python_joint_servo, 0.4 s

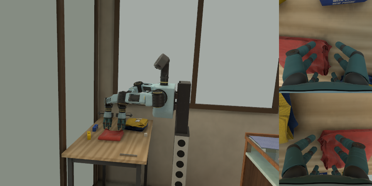R joints 92 32 -111 110 86 -66 -16, 402 -67 851, -1 8 -100, -8 99 8, 48, tips 18 -32 131, 19 32 131, -19 33 131, -19 -32 131. L joints 87 -13 -112 42 -79 77 -30, 527 -58 851, 0 7 -100, 8 -99 -7, 48, tips 18 33 131, 19 -32 131, -19 -32 131, -19 32 131. Torso joints 690. Base. Camera -72 1660 1450, 18 -97 -16, -98 -19 4
right.servo_j([1.601, 0.552, -1.937, 1.917, 1.492, -1.159, -0.285])
right.gripper.move(0.048)
right.move_thumb(0.018, -0.032, 0.131)
right.move_index(0.019, 0.032, 0.131)
right.move_middle(-0.019, 0.033, 0.131)
right.move_ring(-0.019, -0.032, 0.131)
left.servo_j([1.511, -0.230, -1.949, 0.738, -1.381, 1.343, -0.531])
left.gripper.move(0.048)
left.move_thumb(0.018, 0.033, 0.131)
left.move_index(0.019, -0.032, 0.131)
left.move_middle(-0.019, -0.032, 0.131)
left.move_ring(-0.019, 0.032, 0.131)
torso.move(0.690)
base.move(0.000, 0.000, 0.000)

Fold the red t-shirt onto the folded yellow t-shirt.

right.servo_j([1.612, 0.558, -1.925, 1.924, 1.508, -1.175, -0.288])
right.move_thumb(0.018, -0.033, 0.131)
left.servo_j([1.527, -0.225, -1.941, 0.749, -1.375, 1.356, -0.528])
left.gripper.move(0.049)
left.move_thumb(0.018, 0.032, 0.131)
